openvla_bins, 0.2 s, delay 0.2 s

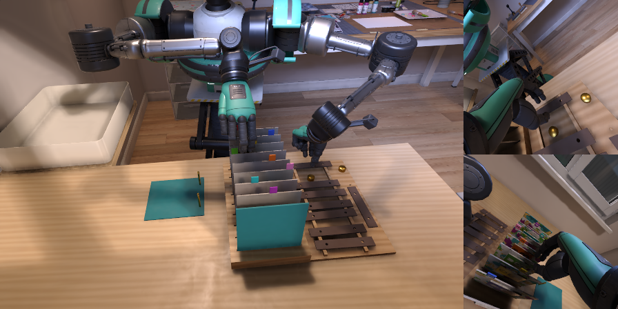R 32 -24 634, 4 84 53, 7 53 -84, 11, tips 15 34 124, 24 60 125, 6 60 125, -10 40 66, -22 39 60. L 226 9 798, 4 77 64, 8 63 -77, 27, tips 15 -26 125, 24 -68 125, 6 -68 126, -10 -40 66, -21 -39 59. Base. Camera 570, -3 -77 -64

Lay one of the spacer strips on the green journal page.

129 133 132 128 128 128 28 128 128 128 128 128 128 128 128 128 128 128 128 128 128 128 128 132 132 128 128 128 70 128 128 128 128 128 128 128 128 128 128 128 128 128 128 128 128 128 128
